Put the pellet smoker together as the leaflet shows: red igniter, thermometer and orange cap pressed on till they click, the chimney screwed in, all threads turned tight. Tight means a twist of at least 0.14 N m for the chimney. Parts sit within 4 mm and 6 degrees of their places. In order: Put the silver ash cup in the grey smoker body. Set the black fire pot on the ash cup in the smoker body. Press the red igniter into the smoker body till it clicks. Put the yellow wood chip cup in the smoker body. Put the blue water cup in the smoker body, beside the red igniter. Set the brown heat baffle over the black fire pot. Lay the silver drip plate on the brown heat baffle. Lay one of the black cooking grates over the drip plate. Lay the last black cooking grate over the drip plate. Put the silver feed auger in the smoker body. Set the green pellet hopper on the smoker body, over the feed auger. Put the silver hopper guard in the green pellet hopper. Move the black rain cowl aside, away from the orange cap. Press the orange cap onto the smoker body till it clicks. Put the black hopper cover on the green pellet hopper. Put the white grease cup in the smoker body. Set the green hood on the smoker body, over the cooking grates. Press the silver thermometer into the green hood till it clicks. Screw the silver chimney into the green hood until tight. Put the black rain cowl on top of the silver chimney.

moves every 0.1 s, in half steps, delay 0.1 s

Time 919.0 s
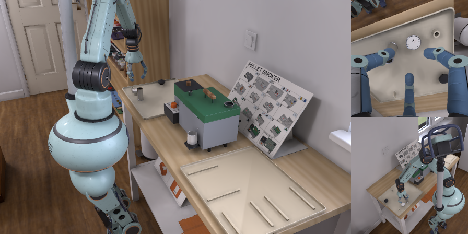C530 R445665652501600499538501592057t500463646i532518646m468518646e434539593

R498502502
hold
hold
hold
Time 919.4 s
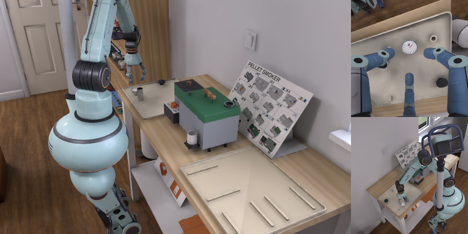C530 R443668653500600500538500593057t500463646i532518646m468518646e434541594

hold
R500500502
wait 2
R500520500500498500500
R500540498
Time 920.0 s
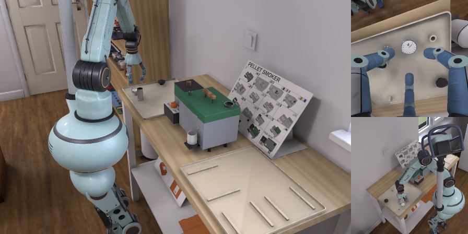C530 R443668654500600500538500593057t500463646i532518646m468518646e434541595

R502554500500498498500
R502560500500498498500
R500558500500498500500
R500550500
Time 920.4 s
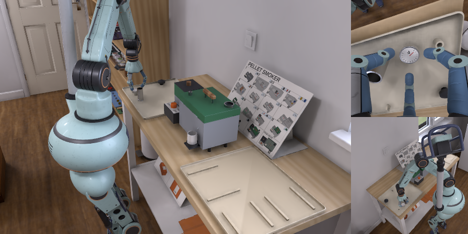C530 R444682653500600500536500593057t500463646i532518646m468518646e436548603

R500528500
hold
hold
R500500500
Rt500504500i496498500m504498500
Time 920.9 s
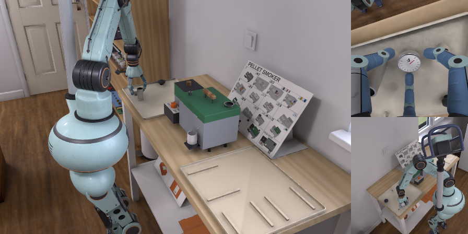C530 R444685653500600500536500593057t500463646i532518646m468518646e436550605

hold
Rt500504500i496498500
Rt500504500i496498500m504498500
Rt500504500i496498500m504498500
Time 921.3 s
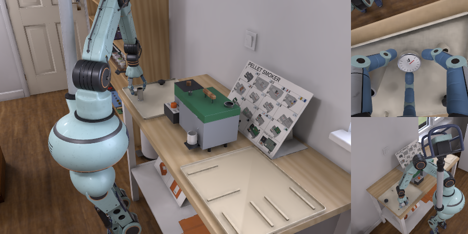C530 R444685653500600500536500593048t500467646i527516646m472516646e436550605

Rt500504500i496498500m504498500
Rt500504500i496498500m504498500
Rt500504500i496498500m504498500
Rt500504500i496497500m504498500
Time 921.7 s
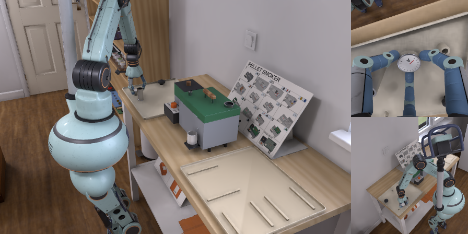C530 R444685653500600500536500593039t500472646i523514647m477514647e436550605

Rt500500501i499499500m500499500
Rt500508497i490493495m510494495
Rt500516493i480488489m520488490
R500498500t500522489i473484484m526485485
R500478500t500521490i475485485
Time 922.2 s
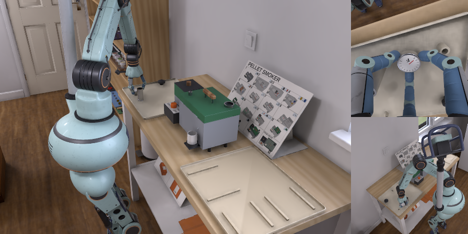C530 R444685653500600500536500593035t500473646i522513646m478513646e436550605

R501452496i475485486
R510428484t500514494i482489491m518489491
R521416470t500513495m517490492
R540418449t500514494i481488491m518489491
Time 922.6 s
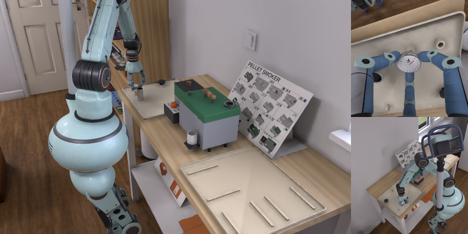C530 R444676652501600500536500593035t500474646i522513646m478513646e436544599

R555428428t500517493i479487489m521488489
R565444416t500519491i476485486m523486487
R570452409t500520491i475485486m524486486
R570458407
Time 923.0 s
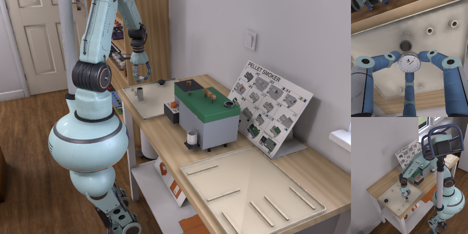C530 R457659635500600501536499593035t500474646i522513646m478513646e438532577

R572460407
R572462407
R572462407
R574460407
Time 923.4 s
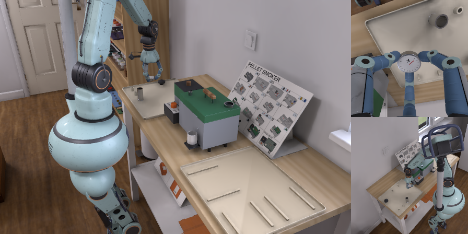C530 R471651618500600501536499593035t500474646i522513646m478513645e438527564

R572460407496498499500
R572460407
R574460407
R574460407
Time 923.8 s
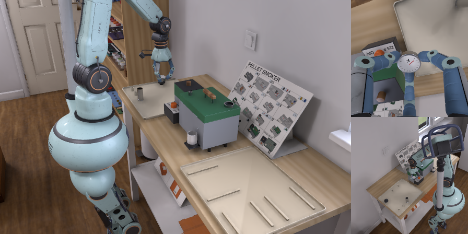C530 R486643598499600500535500594035t500474646i522513646m478513645e435525553

R574460407
R576460407
R572462409
R570468409
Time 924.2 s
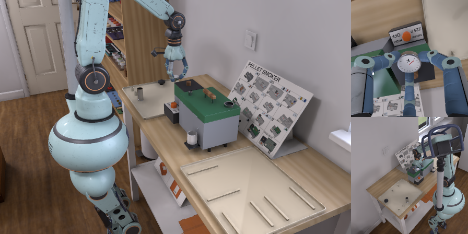C530 R502634578499600501535500594035t500474646i522513646m478513645e434524548

R564480419
R551502439496500501500
R532520462
R517518481
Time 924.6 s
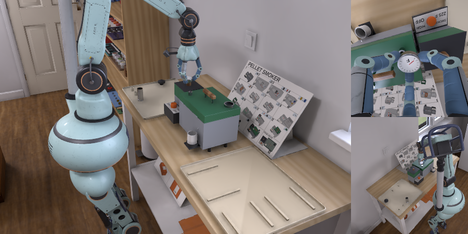C530 R514630561499600500535500594035t500474646i522513646m478513645e440525547

Rt500514494i483488491m517489492
Ri484488492m517490493
Rm517490492
R500502500
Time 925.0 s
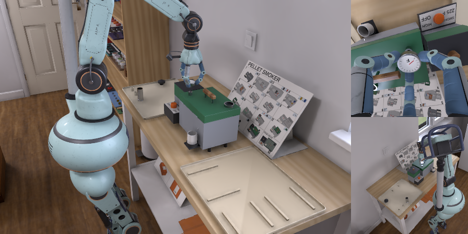C530 R516632559499600499535501594035t500473646i522513646m478513646e442526547

R502516500
R502528498
R500528498
R500520500
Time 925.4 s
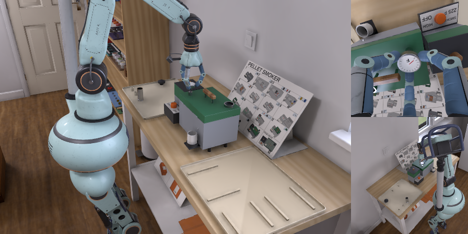C530 R517635559499600499535501594035t500473646i522513646m478513646e444526547

R500516500
R500516500
Rt500516494i481488491m517489491
Rt500518493i479487489m520487490
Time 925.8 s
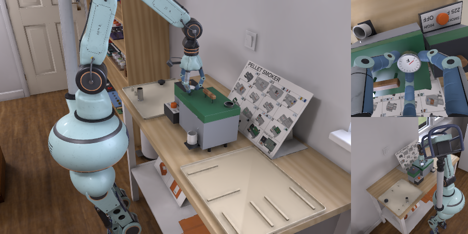C530 R517639559499600499535501594035t500473646i522513646m479513646e446527548

Rt500520491i476486487m522486488
Rt500521491i475485486m523485487
R500506500
R500512500
R500520500
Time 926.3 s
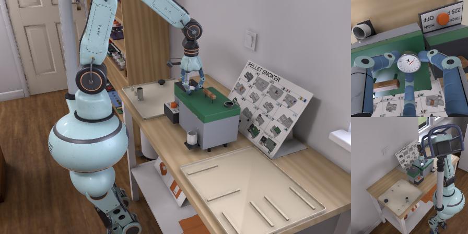C530 R517639559499600499535501594035t500474646i522513646m479512645e446527548

R500522500
R500522500
R500516500t500520491m524486486
hold
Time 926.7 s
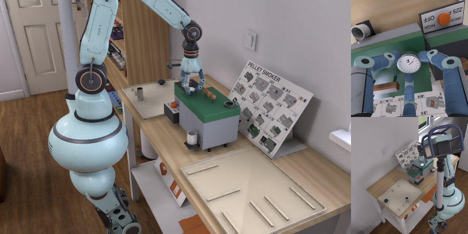C530 R517641559500600499535501594035t500473646i522513645m478512645e447527548

R500510500
R500502500
R500498500
R500496500
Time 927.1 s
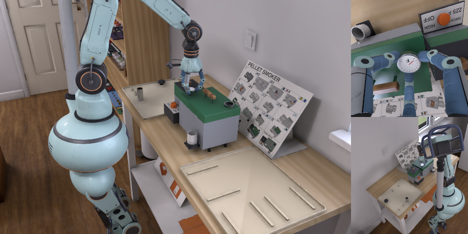C530 R517641559499600499535501594035t500473646i522513645m479512645e447527548

R500496500
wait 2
R500498500
Rt500516494i481489490m519489491
Rt500505498i493496497m507496497
Rt500499500i501500500m499500500
R500500500t500497500i503501500m497501500
Rt500495500i504502500m496502500
Rt500491500i509505500m491505500
Rt500493500
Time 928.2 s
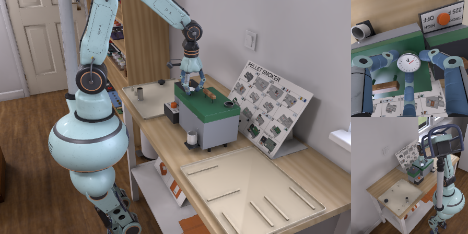C530 R517640559499600499535501594041t500470646i525514646m476513646e447527548

Ri506503501m494504501
hold
hold
R500482500
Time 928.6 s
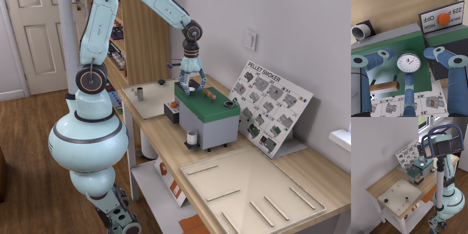C530 R517640559499600499535501594058t500463646i532518647m468518647e447527548

R496464503t500500501
R478458524500492500500
R458464551502484500500t500504501i495498500m505498500
R439488575502476500500t500502500i498499500m502499500
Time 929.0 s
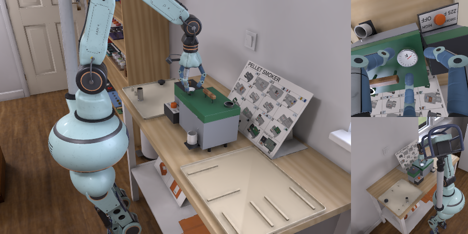C530 R515634561499600499533501594058t500463647i532518647m468518647e442526547

R431516584500472502500t500508498i489494497m510494497
R429532589500470502500t500502499i498499499m501499499
R429538589502468500500t500510497i489494496m511494496
R428540591502464500500t500499501i502502501m498501501
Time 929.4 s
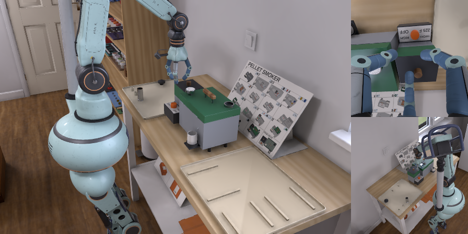C530 R501636578500600499514501599044t500469646i525514645m474515645e435524549

R427540589502464502500
R428542591502462502500i505503502
R427542589502464502500
R426542591502462502500
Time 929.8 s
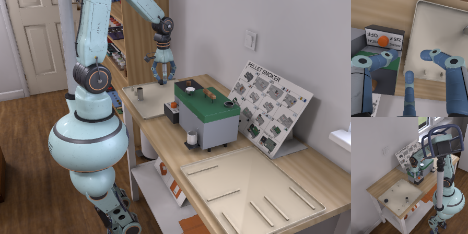C530 R483645600500600499483501599046t500468647i527516646m473515646e436525556

R427540589502464502500
R428542591502466502500
R429542589504468499500
R429540589504470499500
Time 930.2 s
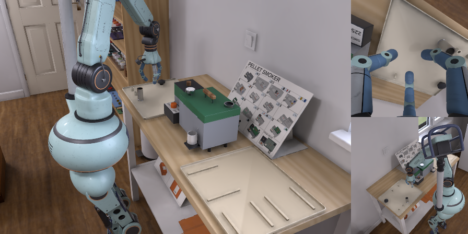C530 R470653616501600499461502592047t500468647i527516646m473516646e438528565

R431538584502472502500
R443532572500480502500
R456526556502486502500
R477516530502492502500
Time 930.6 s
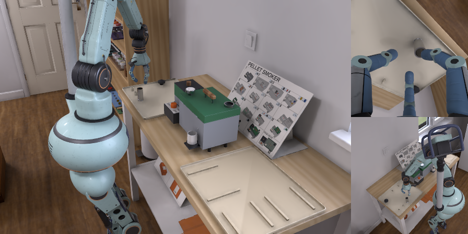C530 R454661636501600499443502582047t500468647i527516646m473516646e437534582

R491506510
hold
hold
R500530500
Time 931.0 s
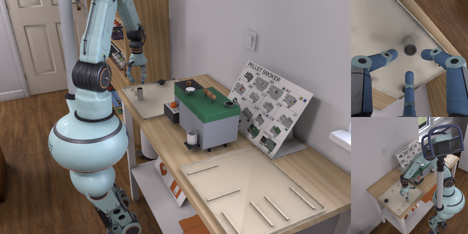C530 R452663638501600500441501581047t500468647i527516646m473516646e436534583

R498558498500500502500
R498574500
R500572500
R500558500
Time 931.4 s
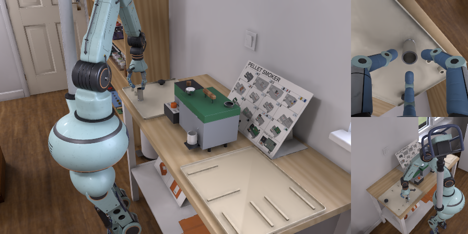C530 R452673638500600500441500581047t500468647i527516646m473516646e439539590

R500540500
R500520500
hold
hold
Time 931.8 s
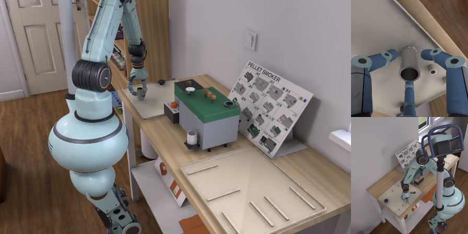C530 R452682638500600500441500581047t500468647i527516646m473516646e441544596

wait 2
Rt500505500i496498501m503498501
hold
Rt500505500i496497500m504498500
Rt500505500i495497500m505497500
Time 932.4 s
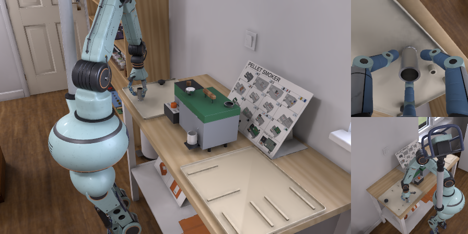C530 R452682638500600500441500581041t500472647i524514647m475514647e441544596

Rt500505500i495497500m505497500
Rt500505500i495497500m505498500
Rt500505500i495497500m505497500
Rt500501500i497498500m505497500
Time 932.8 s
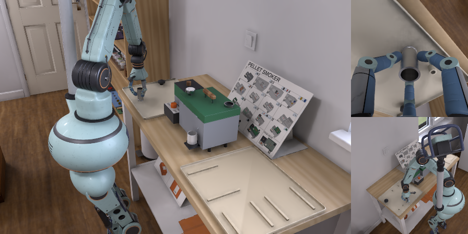C530 R452682638500600500441500581031t500477647i520512647m479512647e441544596

Ri499499500m505497500
Rt500506497i492495496m506497497
Rt500511496i486492493m511494494
Rt500511496
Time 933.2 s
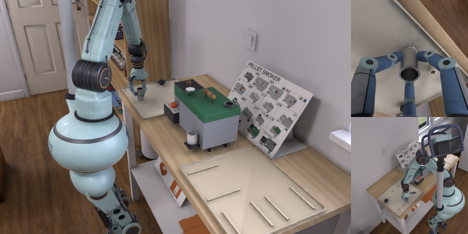C530 R452682638500600500441500581028t500477647i519511648m482510648e441544596

Rm511494494
R500490500
R500476500
R500452500
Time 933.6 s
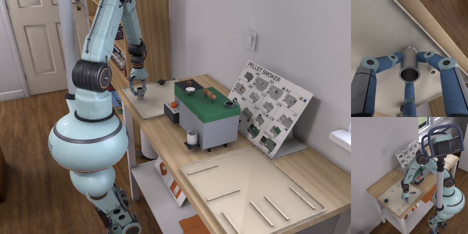C530 R452682638500600500441500581026t500479647i518511647m482510646e441543596

R500430498500498500500
R500406498500496500500
R501392496500496502500t500510496i487491493m512493494
R512386486500496502500t500512495i485490492m513492493
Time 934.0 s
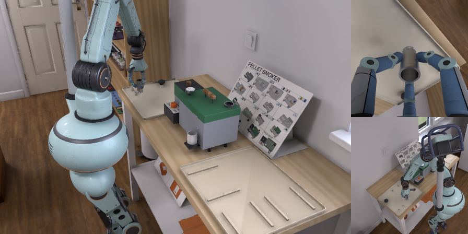C530 R452667638500600500440500580026t500479647i518511647m482510646e438536585

R528394471498494500500t500513494i484489491m515491492
R550412449498494500500t500514494i483489491m516491492
R568438430500494500500
R580458418500494500500
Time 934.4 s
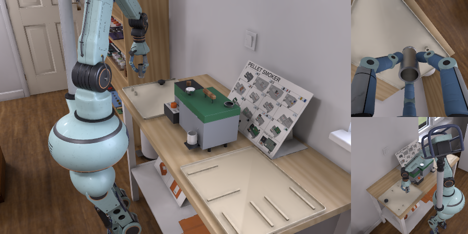C530 R458645632499600501437499577025t500479646i518511647m482510646e434527567

R583472415498494498500
R583480415498492498500
R585482413498492498500
R587482411498494498500
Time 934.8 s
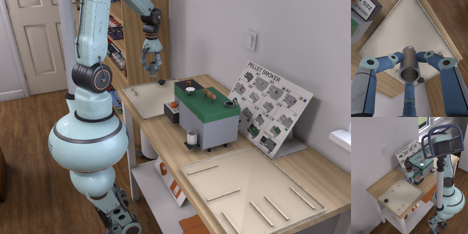C530 R477637611499600501432498574025t500479646i518511647m482510646e433524554

R585482413498494498500
R587482413498492498500
R585482413498492498500
R587482411496492499500
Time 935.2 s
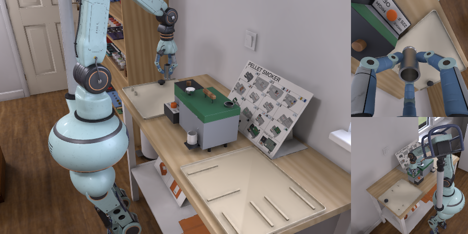C530 R493633595499600502429498570025t500479646i518511647m482510646e434524551

R585482413498494498500
R587482411498494498500
R589480410498492498500
R585482413498492498500
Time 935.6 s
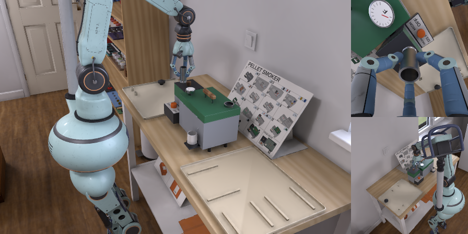C530 R511629576498600501425498567025t500479646i518511647m482510646e440525550

R585482413498494498500
R585482413498494498500
R587482411498494498500
R587486411498494498500
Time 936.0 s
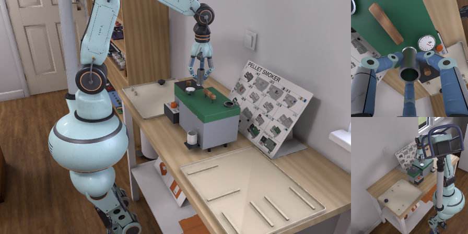C530 R532624555498600501422498562025t500479646i518511647m482510646e454530546

R585490413498496498500
R580500420498496498500
R571514428498496498500
R548532450
